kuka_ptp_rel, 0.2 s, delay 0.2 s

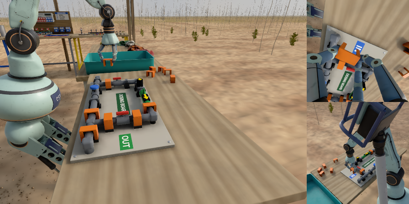R joints -10 7 121 -2 42 18, 370 68 965, 1 1 -100, 99 -11 1, 29, tips 0 -56 146, 5 4 147, -5 4 147. Torso joints 251. Base. Camera 373 -1011 1197, 20 88 -43, 98 -22 -1

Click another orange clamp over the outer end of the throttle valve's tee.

PTP_REL {A1 2.54, A2 -0.15, A3 4.74, A4 0.43, A5 -4.81, A6 -4.72}
GRIP(48.0)
